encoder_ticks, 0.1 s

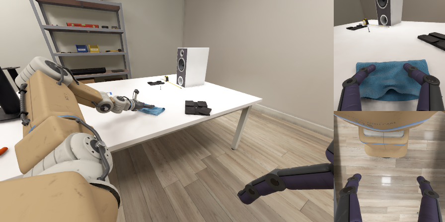R joints 158 -18 -115 56 84 115 -122, 316 44 186, -16 0 -99, 0 100 0, 126, tips 0 -74 146, 0 74 147. L joints 57 120 -82 100 20 -12 -155, 399 780 33, 78 49 -37, 53 -85 0, 64, tips 0 41 146, 0 -40 147. Torso joints 35. Camera 177 84 361, 41 79 -46, 89 -46 0
3850,1838,743,2680,3005,3351,654,126,0,-74,146,0,74,147,2692,3419,1110,3185,2270,1908,286,64,0,41,146,0,-40,147,35

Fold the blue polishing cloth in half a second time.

3850,1838,743,2681,3005,3351,654,126,0,-74,146,0,74,147,2692,3396,1086,3177,2296,1896,274,65,0,40,146,0,-40,147,35
